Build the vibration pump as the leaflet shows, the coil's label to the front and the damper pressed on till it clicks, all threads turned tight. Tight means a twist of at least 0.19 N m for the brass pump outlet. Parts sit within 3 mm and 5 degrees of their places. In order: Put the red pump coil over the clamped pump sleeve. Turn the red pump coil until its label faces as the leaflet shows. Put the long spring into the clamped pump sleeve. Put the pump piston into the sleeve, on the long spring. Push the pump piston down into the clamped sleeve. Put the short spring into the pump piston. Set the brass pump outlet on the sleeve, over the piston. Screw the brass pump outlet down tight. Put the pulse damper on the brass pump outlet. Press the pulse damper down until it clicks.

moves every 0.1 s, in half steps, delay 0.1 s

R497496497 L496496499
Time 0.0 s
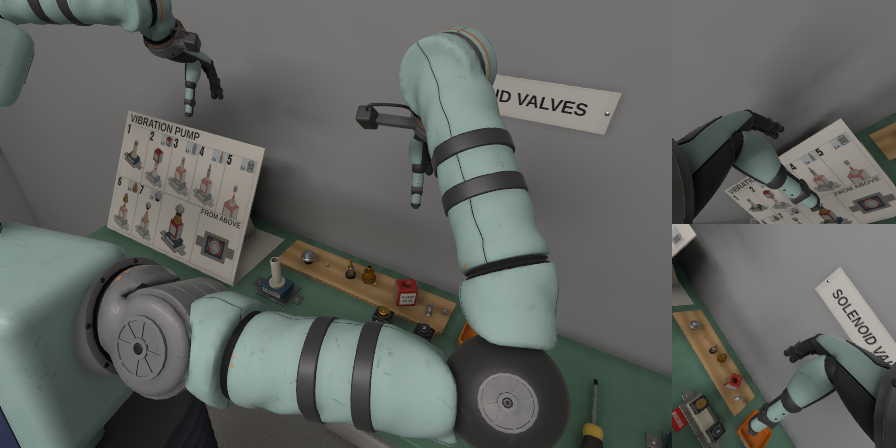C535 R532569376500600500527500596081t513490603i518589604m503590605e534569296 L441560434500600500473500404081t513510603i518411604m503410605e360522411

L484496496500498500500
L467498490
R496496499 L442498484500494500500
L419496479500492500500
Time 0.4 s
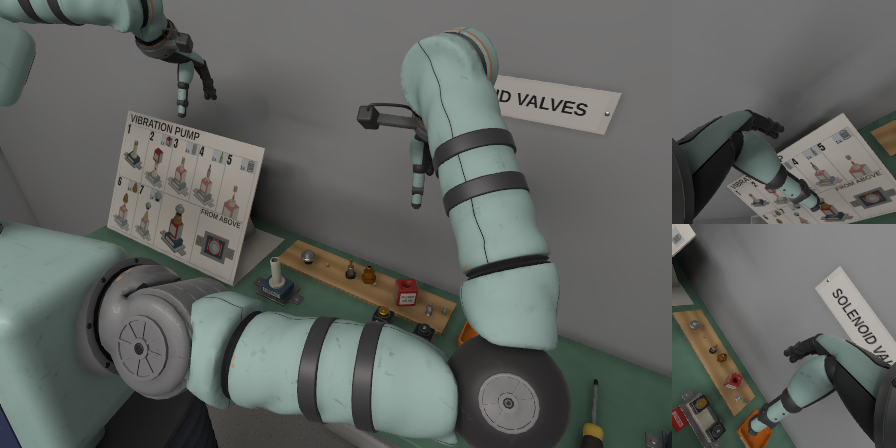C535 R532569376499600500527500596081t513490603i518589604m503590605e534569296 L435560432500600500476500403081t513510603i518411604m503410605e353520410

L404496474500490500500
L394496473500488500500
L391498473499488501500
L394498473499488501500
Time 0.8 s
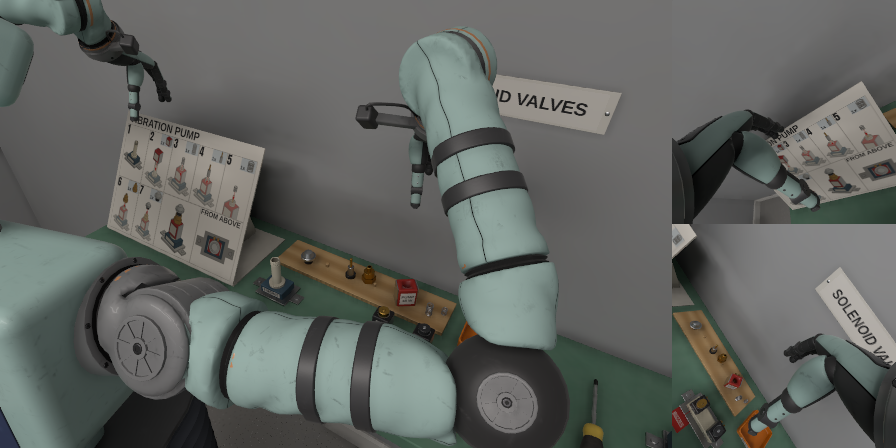C535 R532569376500600500527500596081t513490603i518589604m503590605e534569296 L416560427501600501482501402081t513510603i518411604m503410605e339519407

L398498474499490501500
L405498476499490501500
L422498479499492501500
L443496486500494503500
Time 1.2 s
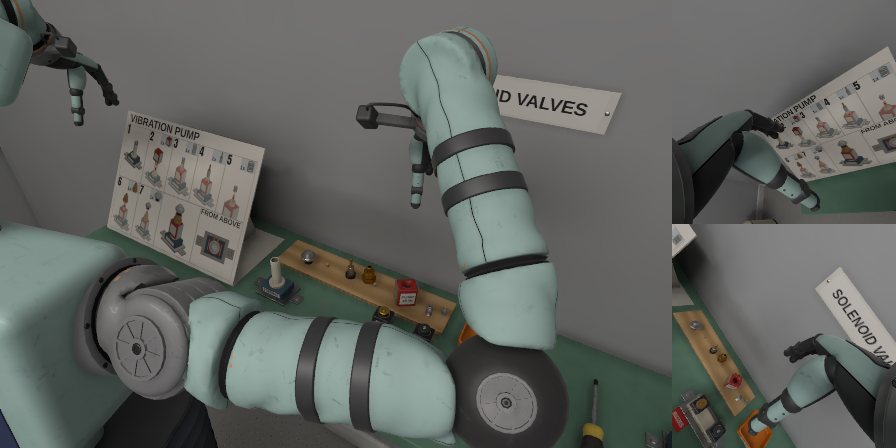C535 R532569376500600500527500596081t513490603i518589604m503590605e534569296 L394561422501600500490500400081t513510603i518411604m503410605e316521398

L466496491500496503500
hold
hold
L499498499
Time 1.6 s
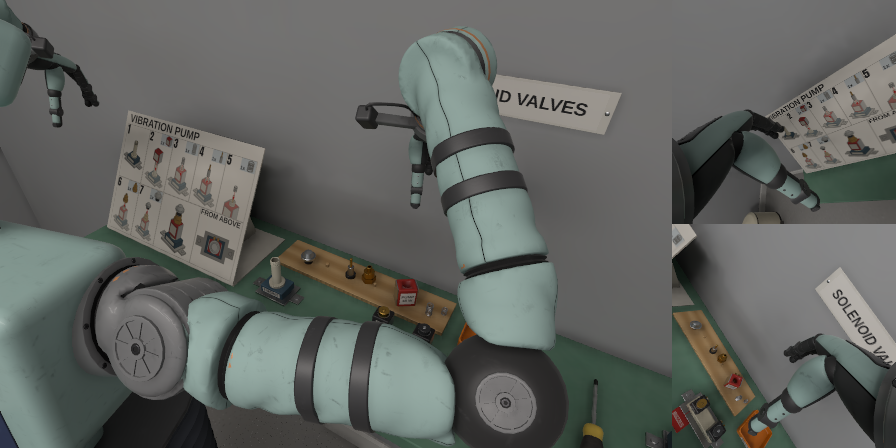C535 R532569376500600500527500596081t513490603i518589604m503590605e534569296 L390560421500600500492500400081t513510603i518411604m503410605e312522396

hold
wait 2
L493494496
hold
hold
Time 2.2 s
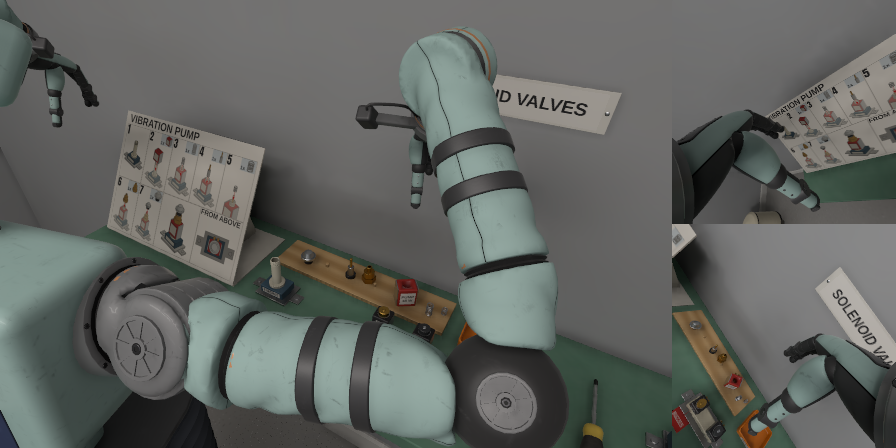C535 R532569376500600500527500596081t513490603i518589604m503590605e534569296 L389560421500600500492500400081t513510603i518411604m503410605e312522396

hold
B499500497
B496499485
B491498468
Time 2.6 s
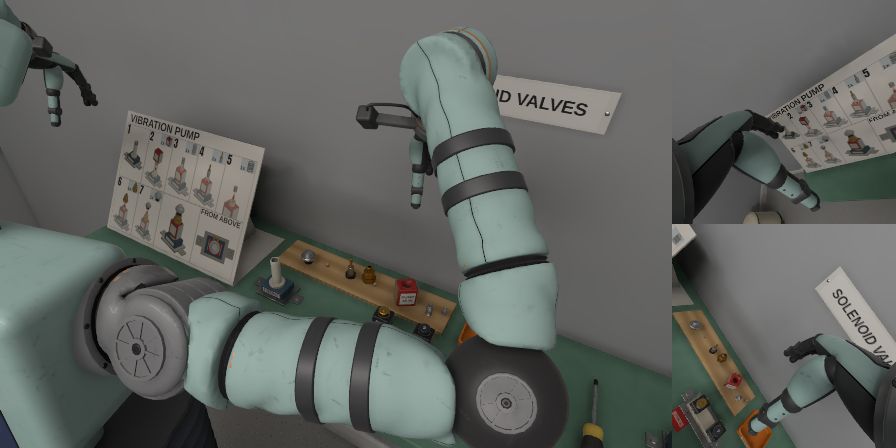C535 R532569375500600500528500596081t513490603i518589604m503590605e533569292 L390560421500600500491500400081t513510603i518411604m503410605e313522397

B486497453
L498494490500500500500 B482497444
B481497441
B483497446
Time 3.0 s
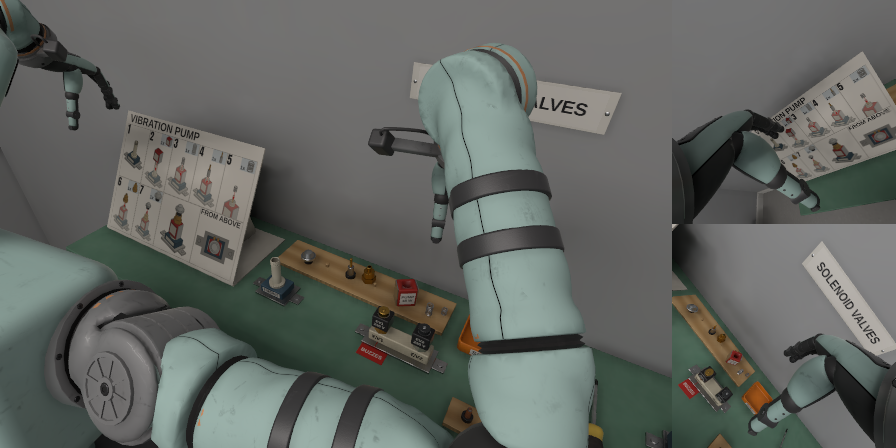C535 R538569348500600500542500591081t513490603i518589604m503590605e526569264 L404560414500600500476500403081t513510603i518411604m503410605e325522403

B488497457
B493499473
hold
hold
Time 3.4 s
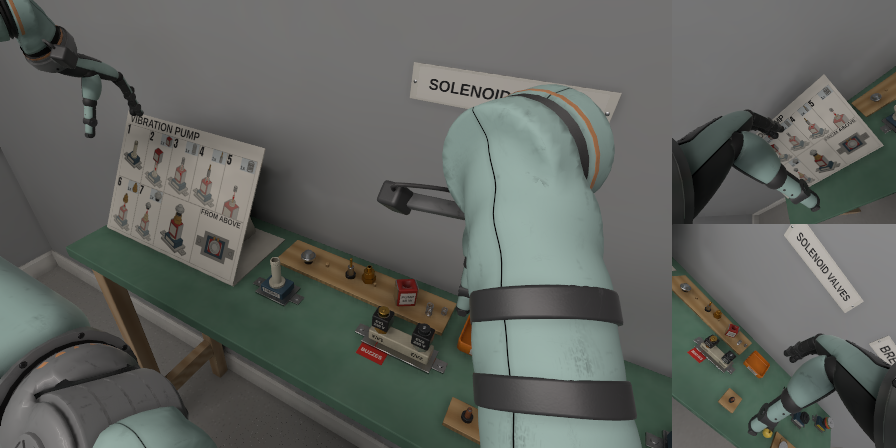C535 R539569328500600500551500586081t513490603i518589604m503590605e520569251 L413560408500600500466500406081t513510603i518411604m503410605e332522406

hold
hold
L498496492
hold
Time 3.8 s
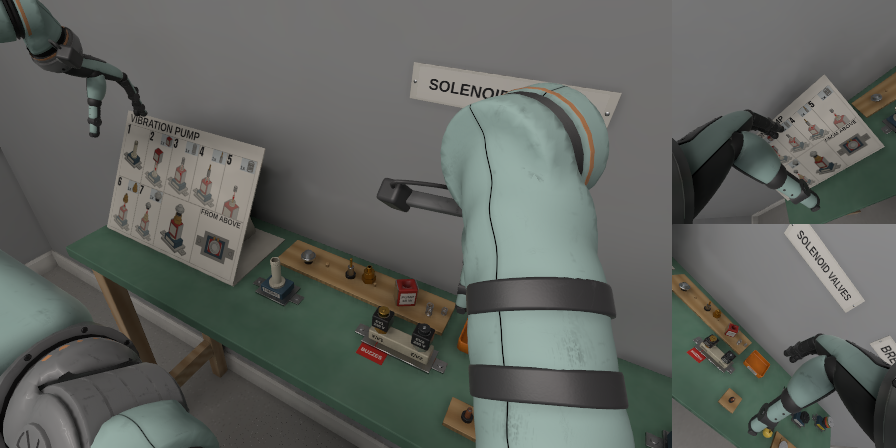C535 R539569329500600500551500586081t513490603i518589604m503590605e520569251 L413560410500600500466500406081t513510603i518411604m503410605e332522406

hold
hold
hold
hold
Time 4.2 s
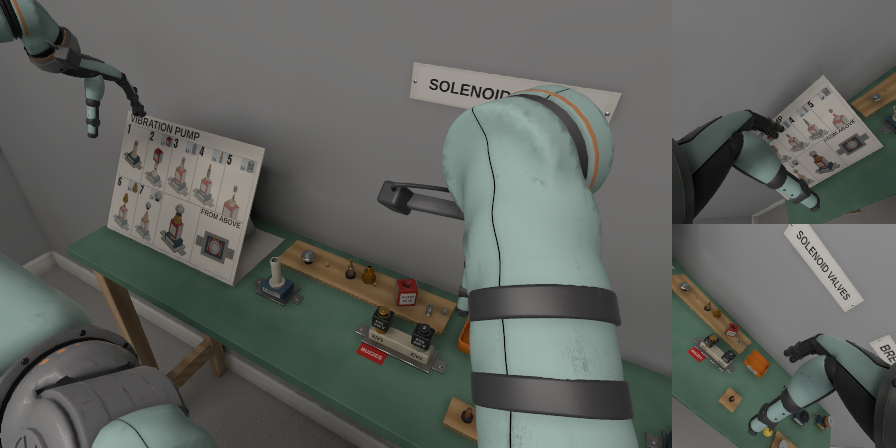C535 R539569329500600500551500586081t513490603i518589604m503590605e520569251 L413560409500600500466500406081t513510603i518411604m503410605e332522406

Ri501500500
Ri502500500m501500500
Rm502500500
hold
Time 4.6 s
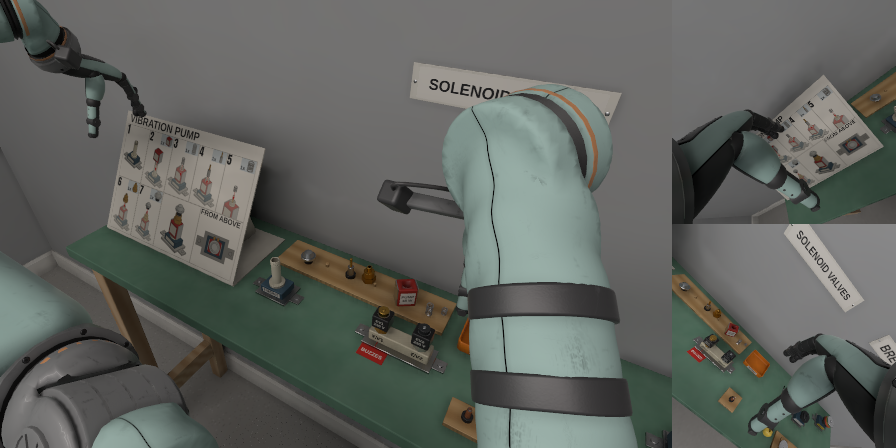C535 R539569329500600500551500586081t513490603i519589604m504590605e520569251 L413560409500600500466500406081t513510603i518411604m503410605e332522406

hold
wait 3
R498498499
R501504503500496500500
R505514507501492503500e506514506
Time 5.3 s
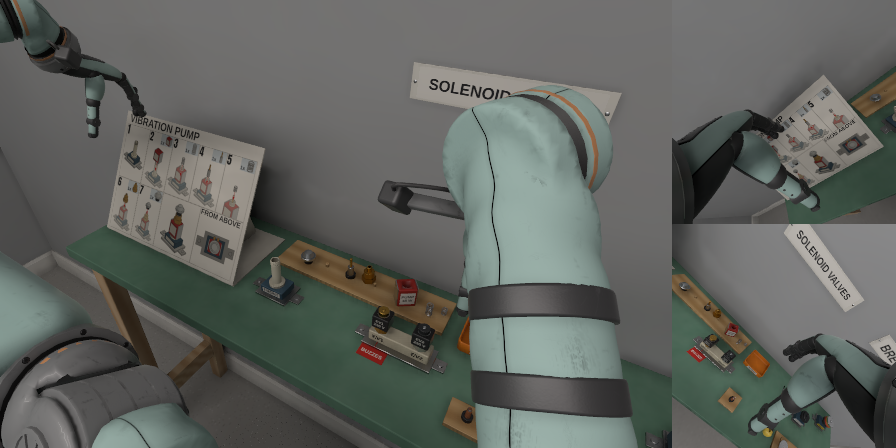C535 R540570329499600500550500587081t513490603i520589604m505590605e520569251 L413560409500600500466500406081t513510603i518411604m503410605e332522406

R508524514501488505500e510524510
R511534520501484505500e513528514
R514544529501480505500e516532521
R509552540503474506500e519538527
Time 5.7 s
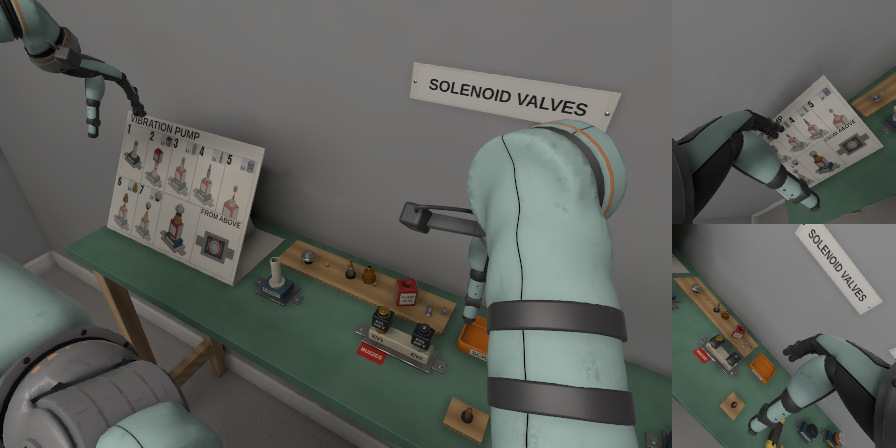C535 R542578334495600500539502592081t513490603i520589604m505590605e523575254 L413560409500600500466500406081t513510603i518411604m503410605e332522406

R505558551503470506500e521542535 Le502500501
R498560564504466505500e524544546
R490560573503462502500e524540551
R484560581504462500500e523538560
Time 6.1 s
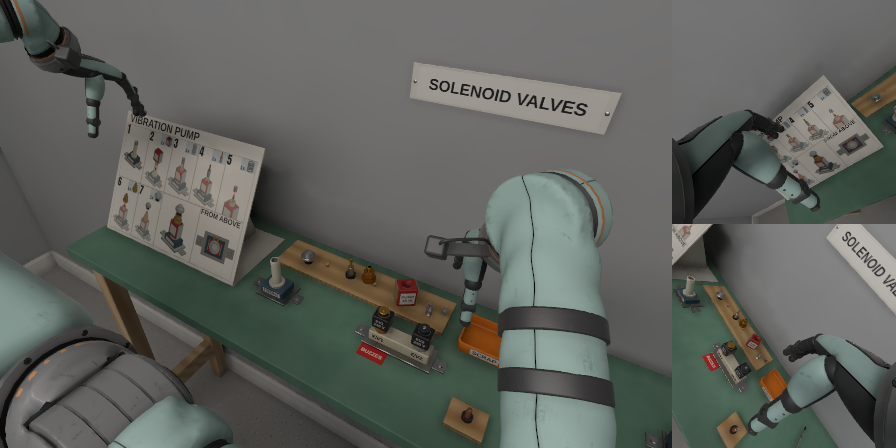C535 R543592347491600500515501599081t513490603i520589604m505590605e528584263 L413560409500600500466500406081t513510603i518411604m503410605e332522406

R475554585505460499500e522530566
R467550582505460496500e521522565
R465542577504462493500e518510561
R465534570502466492500e514508556
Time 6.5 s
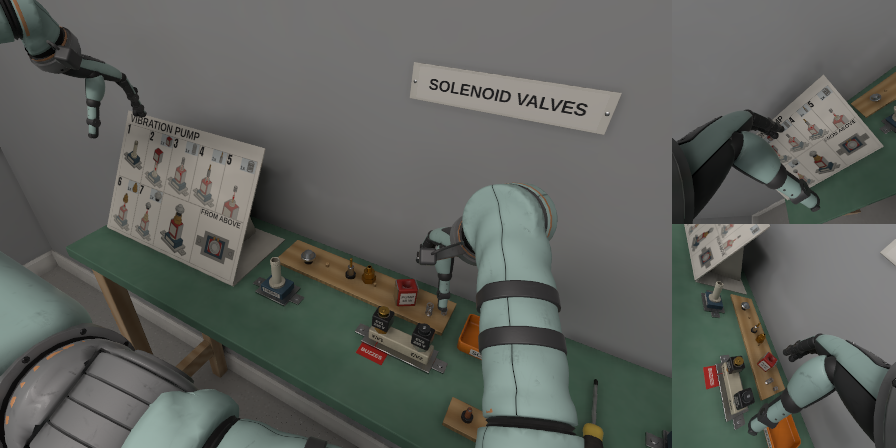C535 R538603363493600499488500599081t513490603i520589604m505590605e531587274 L413560409500600500466500406081t513510603i518411604m503410605e332522406

R466526559502470492500e510504554
R471520546502476492500e507502541
R479512529503484495500e504500533
R487504515502490497500e503498515
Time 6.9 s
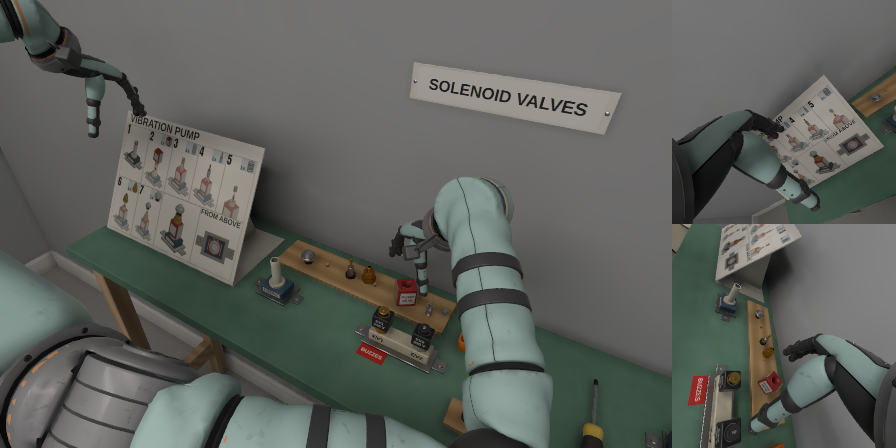C535 R532609376499600499467500594081t513490603i520589604m505590605e534588287 L413560409500600500466500406081t513510603i518411604m503410605e332522406

R494500506e501500510
hold
hold
hold
hold
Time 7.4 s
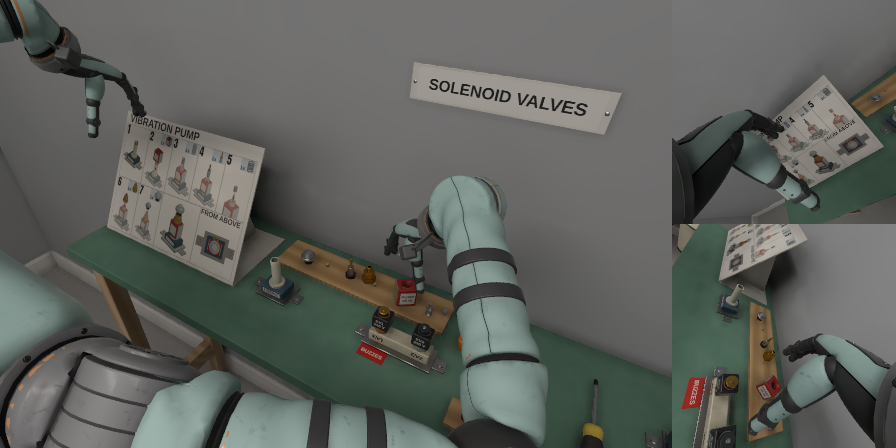C535 R531609377500600500465500594081t513490603i520589604m505590605e534587288 L413560409500600500466500406081t513510603i518411604m503410605e332522406

R497496498
R495494497
hold
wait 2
R499490506500506500500t500504501i500493501m500496500
